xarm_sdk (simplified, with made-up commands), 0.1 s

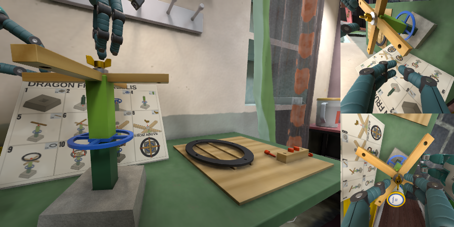R 464 -130 331, 2 1 -100, -100 -1 -2, 28, tips 0 -23 146, 12 22 146, -12 22 146. L 579 -21 291, -4 -67 -74, 5 74 -67, 3, tips 0 11 145, 12 -10 146, -12 -9 146. Base. Head -40 6. Camera 178 -59 228, 76 -64 -11, -64 -76 0
right.set_servo_cartesian([464.0, -129.7, 330.7, -179.1, 0.8, -89.5])
right.set_gripper_position(188)
right.move_thumb(0.0, -23.1, 145.7)
right.move_index(11.5, 21.8, 146.5)
right.move_middle(-11.5, 21.9, 146.3)
left.set_servo_cartesian([578.9, -21.4, 290.7, -137.6, 0.1, 176.2])
left.set_gripper_position(20)
left.move_thumb(0.0, 10.6, 145.1)
left.move_index(11.5, -9.5, 146.3)
left.move_middle(-11.5, -9.5, 146.3)
base.move(0.0, 0.0, 0.0)
head.move(-40.1, 6.0)

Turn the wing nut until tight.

right.set_servo_cartesian([466.6, -128.0, 329.7, -179.5, 0.5, -63.5])
right.move_thumb(0.0, -23.2, 145.7)
right.move_index(11.5, 22.3, 146.4)
right.move_middle(-11.5, 22.5, 146.3)
left.set_servo_cartesian([578.6, -21.8, 290.8, -137.5, 0.1, 176.1])
left.set_gripper_position(23)
left.move_thumb(0.0, 10.9, 145.2)
left.move_index(11.5, -10.3, 146.2)
left.move_middle(-11.5, -10.3, 146.2)
base.move(0.0, -0.2, 0.0)
